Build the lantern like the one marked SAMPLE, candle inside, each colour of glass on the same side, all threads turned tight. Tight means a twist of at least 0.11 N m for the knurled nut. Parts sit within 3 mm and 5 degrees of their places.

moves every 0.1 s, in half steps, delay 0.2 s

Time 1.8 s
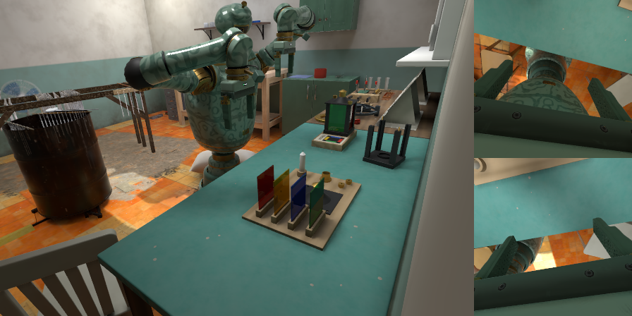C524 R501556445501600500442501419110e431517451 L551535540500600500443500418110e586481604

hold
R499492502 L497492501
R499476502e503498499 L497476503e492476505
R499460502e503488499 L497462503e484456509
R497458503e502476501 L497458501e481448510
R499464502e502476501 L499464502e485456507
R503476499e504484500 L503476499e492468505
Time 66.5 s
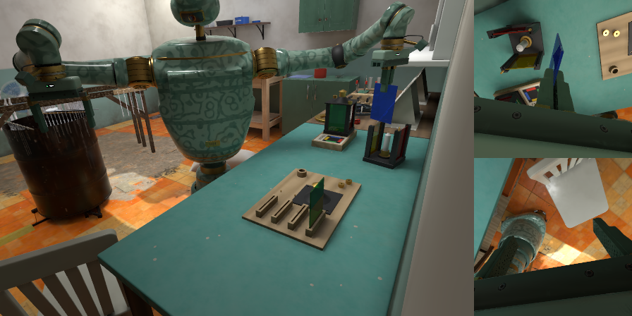C524 R385546420500600500401500484110e340513472 L629545478500600500409500458002e606520539

L581504569503472499500
L574516565502474501500
L563528554500478500500
L543532538501486498500
L519530518
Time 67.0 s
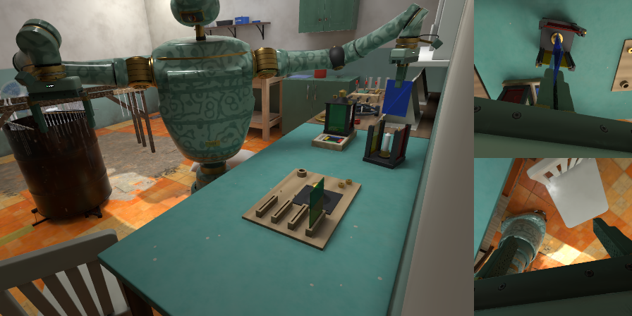C524 R385546420500600500401500484110e340513472 L649548495499600500422499437002e605522544

L506518507501498498500
hold
hold
hold
L500504500
L500508500
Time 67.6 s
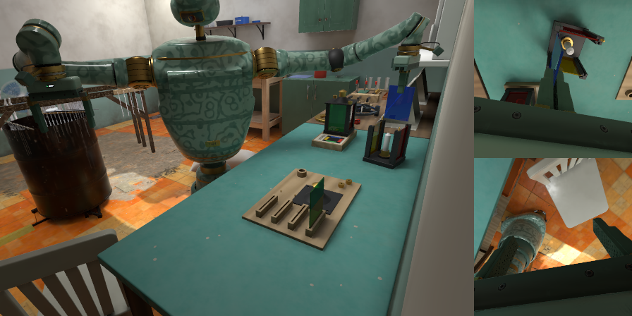C524 R385546420500600500401500484110e340513472 L652552498500600500424500435002e605524546

L500508500498500499500
L500508500
L497508501
L497508501
L500510500
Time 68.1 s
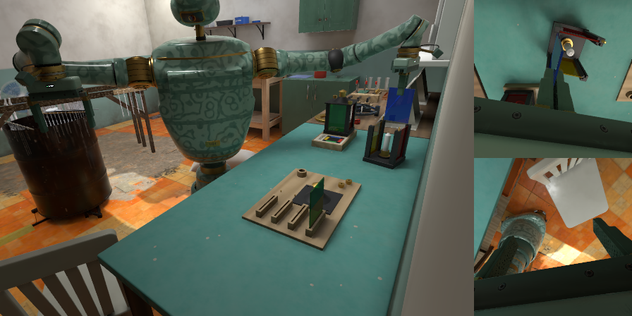C524 R385546420500600500401500484110e340513472 L652555498500600500424500435002e605524547

L500508500
L499504502
hold
hold
hold
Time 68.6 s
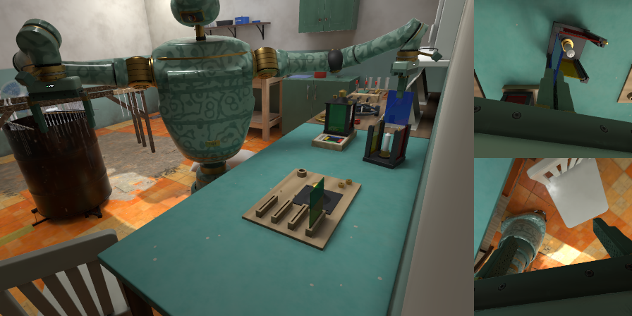C524 R385546420500600500401500484110e340513472 L652557498500600500424500435002e605525547

L500510500
L500526500
L500544500
L500556500
L499564502e496516511
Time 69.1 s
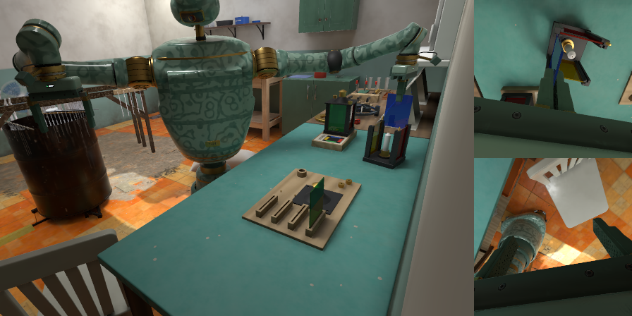C524 R385546420500600500401500484110e340513472 L652563497500600500424500435002e604526549

L499568502e497520507
L500566500e498514506
L500562500e499510504
L499550502e499510502
L497534501
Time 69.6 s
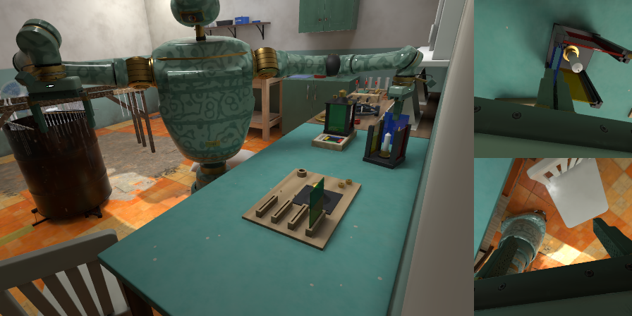C524 R385546420500600500401500484110e340513472 L652581497500600500424500435002e603530551

L498520499
L500514500
L500506500
hold
hold
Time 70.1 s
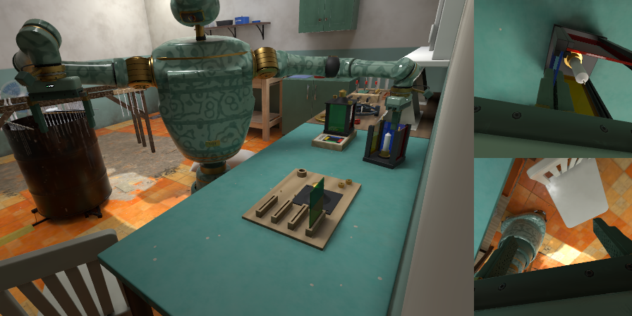C524 R385546420500600500401500484110e340513472 L652587497500600500424500435002e603531551

L499502502500500500514
hold
L500500500
hold
L500490500
L499476502
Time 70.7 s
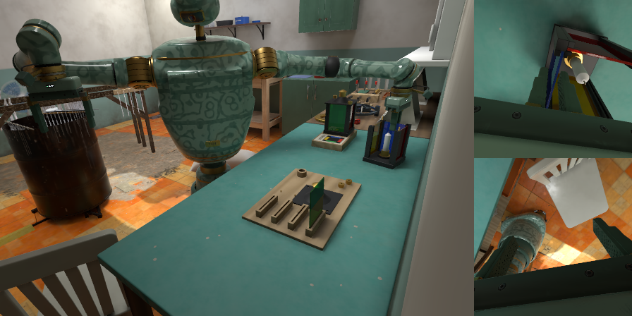C524 R385546420500600500401500484110e340513472 L652588498500600500424500435016e603531551

L493458495500502500500
L481438482500508500500
L463436462500514500518
L441456441502520501500
L428474430502526501500
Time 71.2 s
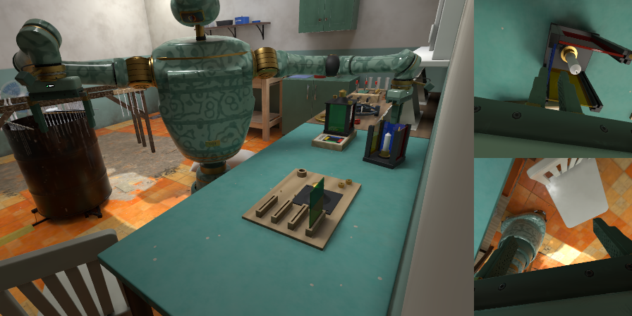C524 R385546420500600500401500484110e340513472 L649577495500600499421500438016e603529550

L424488424500528500500
L422494423500528500500
L422498423499528502500
L422502423499530502500
L422502423500530500500
